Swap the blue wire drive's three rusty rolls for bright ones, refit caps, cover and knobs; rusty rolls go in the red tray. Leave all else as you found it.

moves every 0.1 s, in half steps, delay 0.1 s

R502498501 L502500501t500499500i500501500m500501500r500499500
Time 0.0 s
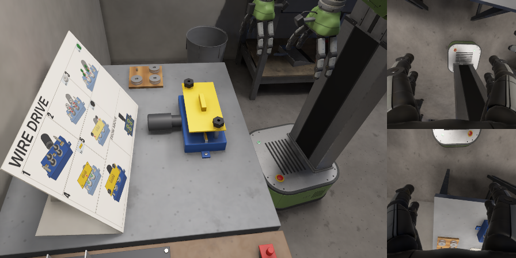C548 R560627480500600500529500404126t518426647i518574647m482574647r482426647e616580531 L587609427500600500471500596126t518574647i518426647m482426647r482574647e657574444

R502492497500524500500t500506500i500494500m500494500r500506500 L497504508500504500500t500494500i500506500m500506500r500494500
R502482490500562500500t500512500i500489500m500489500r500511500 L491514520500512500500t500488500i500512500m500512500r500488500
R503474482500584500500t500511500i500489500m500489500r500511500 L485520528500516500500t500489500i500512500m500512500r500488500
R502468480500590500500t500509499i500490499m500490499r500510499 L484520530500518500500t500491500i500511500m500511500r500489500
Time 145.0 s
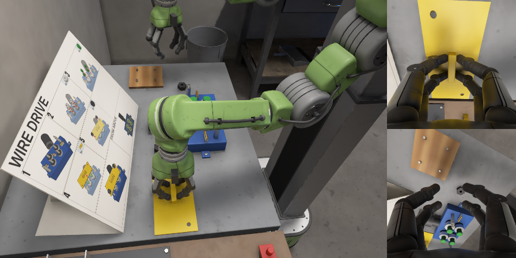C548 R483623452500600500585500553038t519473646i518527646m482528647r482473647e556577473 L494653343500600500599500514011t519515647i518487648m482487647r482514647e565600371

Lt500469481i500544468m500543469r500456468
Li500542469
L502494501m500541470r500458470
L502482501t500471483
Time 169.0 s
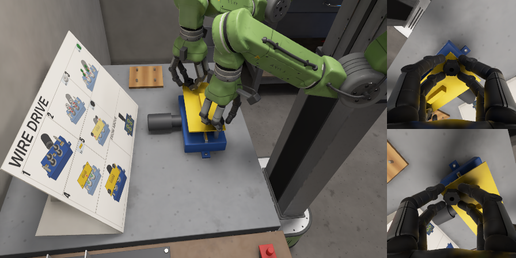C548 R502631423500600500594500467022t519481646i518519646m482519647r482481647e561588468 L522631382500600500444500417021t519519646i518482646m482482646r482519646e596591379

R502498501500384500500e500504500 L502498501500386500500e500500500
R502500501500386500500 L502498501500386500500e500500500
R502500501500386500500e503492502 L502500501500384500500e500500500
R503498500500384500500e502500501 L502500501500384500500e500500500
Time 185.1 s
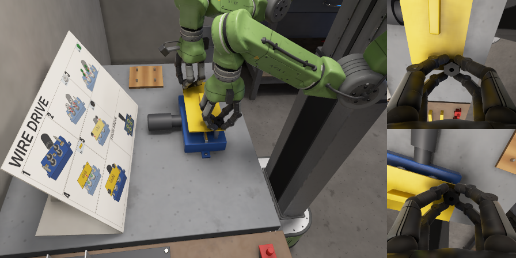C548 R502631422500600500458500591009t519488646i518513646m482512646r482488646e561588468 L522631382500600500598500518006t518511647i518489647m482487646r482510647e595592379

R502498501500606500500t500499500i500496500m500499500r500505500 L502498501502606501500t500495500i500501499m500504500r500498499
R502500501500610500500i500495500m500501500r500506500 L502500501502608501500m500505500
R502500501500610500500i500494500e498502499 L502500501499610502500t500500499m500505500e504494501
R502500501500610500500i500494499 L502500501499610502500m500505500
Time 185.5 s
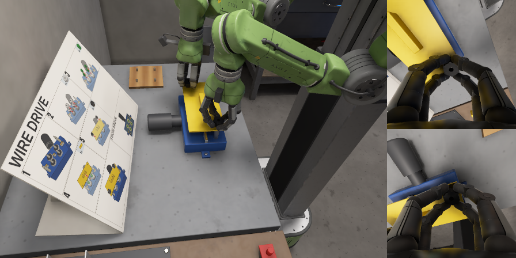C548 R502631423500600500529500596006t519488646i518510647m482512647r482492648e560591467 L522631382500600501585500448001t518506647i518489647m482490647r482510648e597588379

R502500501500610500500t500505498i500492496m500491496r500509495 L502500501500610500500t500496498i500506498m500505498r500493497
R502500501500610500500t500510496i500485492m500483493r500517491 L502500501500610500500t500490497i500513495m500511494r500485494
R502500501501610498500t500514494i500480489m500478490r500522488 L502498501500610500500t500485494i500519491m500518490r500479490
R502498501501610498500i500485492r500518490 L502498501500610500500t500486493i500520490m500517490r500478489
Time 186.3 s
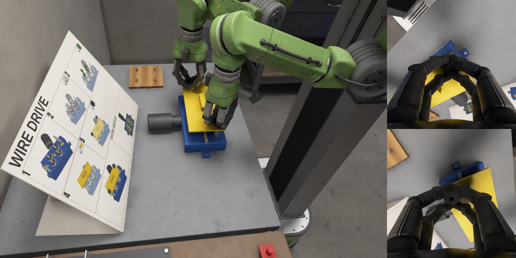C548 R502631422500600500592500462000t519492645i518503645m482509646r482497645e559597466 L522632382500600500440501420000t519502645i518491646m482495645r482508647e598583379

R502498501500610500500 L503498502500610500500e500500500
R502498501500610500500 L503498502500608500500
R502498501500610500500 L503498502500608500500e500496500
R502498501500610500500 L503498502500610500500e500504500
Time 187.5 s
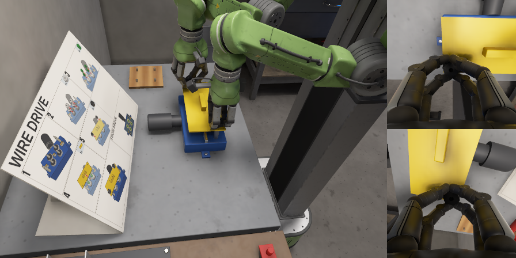C548 R502632422500600500404500472000t519491645i518502645m482509646r482497645e559597466 L522632382500600500497500600000t519502645i518491646m482496645r482508647e598581379

R502498501499504502500t499511495i500487493m500481491r500517491 Lm500512494r500479489
hold
hold
hold
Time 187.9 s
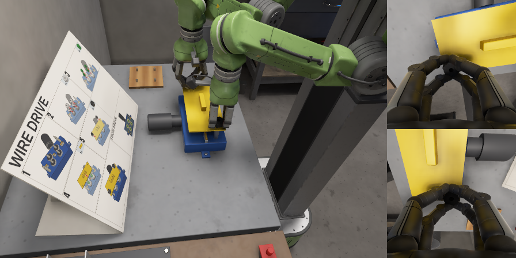C548 R502632422500600500402500481000t519491646i518502644m482509646r482498645e559597466 L522632382500600500507500600000t519501645i518490646m482497645r482509647e598581379

hold
hold
R503498502
hold
Lm501511495r501478489
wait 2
R502498501500500500500t499507496i500492494m500485492r500511493 Lt499495497i500511495m500506497r500488495
Rt499491500i500511501m500504499r500491500 L502498501500498500500t500499500i500501500m500500499r500499500
R503496502500500500500t499473502i500533503m500526501r500468502 Lt500501500i500499500m500499500r500501500
Rt499469502i500540503m500533501r500460502 Lt500502500i500499500m500499500r500501500
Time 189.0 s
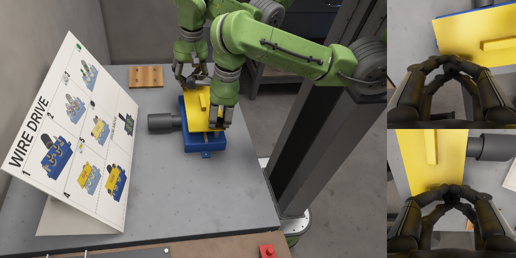C548 R502632423500600500402500481002t519486645i518504644m482511646r482496644e559597466 L522632383501600500506500600000t519502646i518489647m482496646r482510647e598581379

R502498501t500476500i500542501m500530500r500458500 Lt500502499i500499499m500498499r500501499
Rt500489499i500521499m500515499r500478499 Lt499503500i500498500m500497500r500502500
Ri500506499r500493499 Lt499512501i500491500m500489501r500508500
R502496501m500501500r500501500 L502496501t499522501i500484500m500480501r500514499e500506500
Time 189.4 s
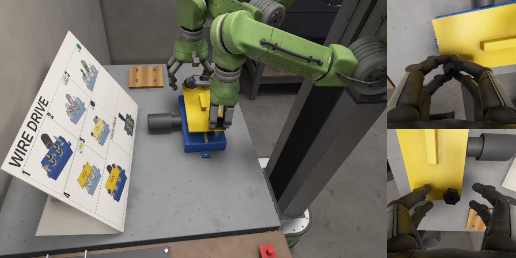C548 R502631423500600500402500481072t518458647i518545646m482543646r482455646e559597466 L522632382501600500506500600001t519504645i518487646m482495645r482512647e598581379

R502488501 L503486500499502502500t499529500i500482500m500471501r500516499e498506499
R502478501 L501476498t499528499i500482500m500466499r500517499
R502472501500494500500i500499500e500486500 L502470501500492500500t500517500i500483500m500477500r500517500e493498500
R503470502500484500500 L502468501500482500500t500510501i500484500r500516500
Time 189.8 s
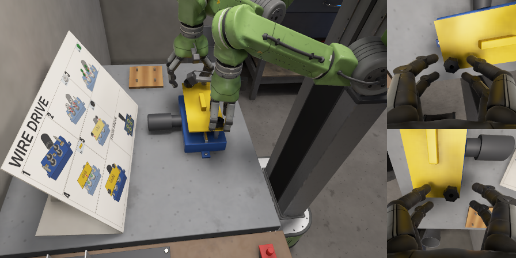C548 R502628423500600500402500480071t518457646i518544646m482543647r482456646e559594466 L522628382500600500506500600054t518537645i518467647m482464645r482530646e598581379

R503456502500464500500 L493454500500464500500i500491500m500496501r500510500
R503444500500448500500 L487444498501448498500i500497500
R503444500500442500500 L481446499500442500500i500501500m500500501
R503452502500444500500 L481454499500446500500
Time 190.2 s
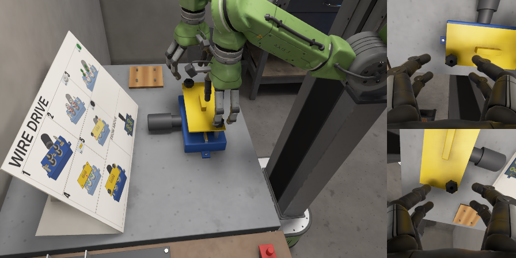C548 R502618423500600500412500452070t518457646i518543646m482543647r482456646e559585466 L520618382500600500476500597071t518543646i518456647m482457646r482542646e594579379

R502470501500466500500 L488472499500466500500e476500500
hold
R502498501
R502498501500500500500 L502500501
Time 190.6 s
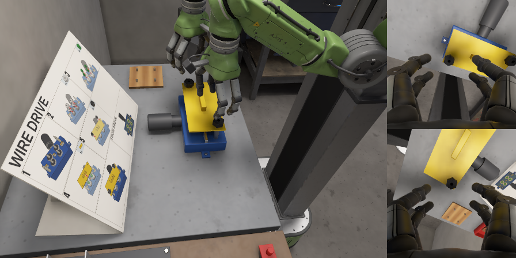C548 R502613423500600499424500435070t518457646i518543646m482543647r482456646e559579466 L518613382500600500456500590070t518543647i518457647m482457647r482543646e590578380

hold
hold
hold
hold
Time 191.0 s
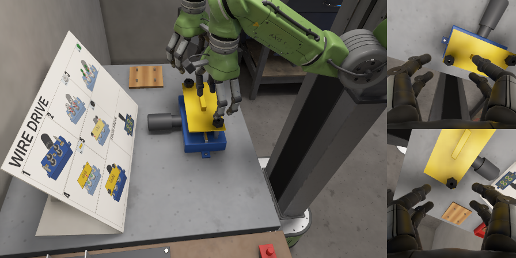C548 R502613423500600500424500435070t518457646i518543646m482543647r482456646e559579466 L518613382500600500456500590070t518543647i518457647m482457647r482543646e590578380

hold
hold
hold
hold
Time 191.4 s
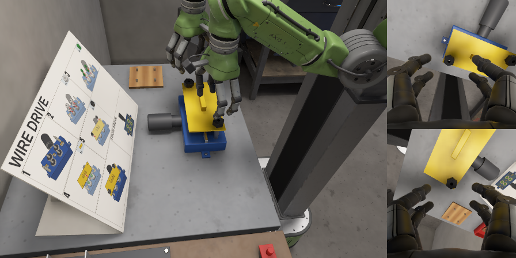C548 R502613423500600500424500435070t518457646i518543646m482543647r482456646e559579466 L518613382500600500456500590070t518543647i518457647m482457647r482543646e590578380

done
